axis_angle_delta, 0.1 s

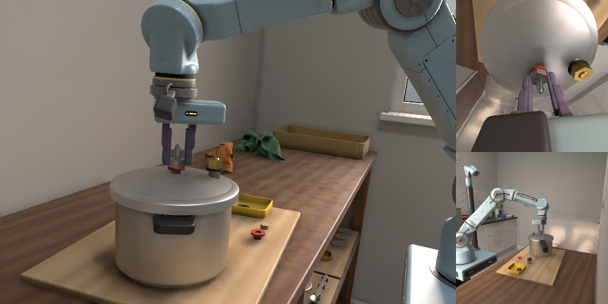R 547 329 191, 0 0 -100, -78 -63 0, 22. Camera 220 852 335, 40 -89 -21, -90 -42 8

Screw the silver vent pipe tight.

position: 0.2 -0.2 -0.2; rotation: 0.03 -0.05 -1.00 12.7; gripper: 0.0
